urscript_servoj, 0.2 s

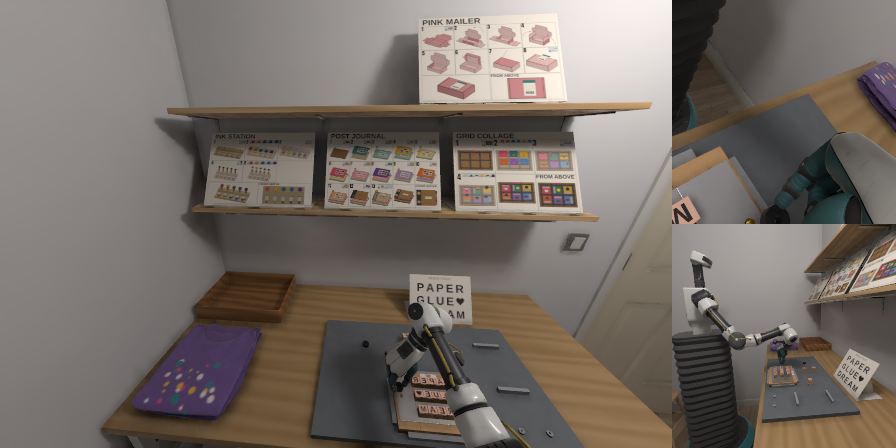R joints 27 26 77 62 -109 -89, 451 -321 78, -1 0 -100, -9 100 0, 9, tips 15 30 124, 15 63 125, 7 45 65, -10 41 58, -22 41 52. Torso joints 456. Base. Camera 81 -29 757, 90 -24 -37, -26 -96 0
servoj([0.4795, 0.4566, 1.3394, 1.0894, -1.9044, -1.5559])
rq_move(230)
set_thumb([0.015, 0.030, 0.124])
set_index([0.015, 0.063, 0.125])
set_middle([0.007, 0.045, 0.065])
set_ring([-0.010, 0.041, 0.058])
set_little([-0.022, 0.041, 0.052])
set_torso([0.456])
set_base([0.000, 0.000, 0.0000])

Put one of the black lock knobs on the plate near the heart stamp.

servoj([0.4742, 0.4570, 1.3412, 1.0897, -1.9011, -1.5566])
rq_move(255)
set_thumb([0.016, 0.036, 0.122])
set_index([0.016, 0.056, 0.124])
set_ring([-0.011, 0.042, 0.058])
set_little([-0.021, 0.040, 0.052])
set_base([0.000, 0.000, -0.0007])
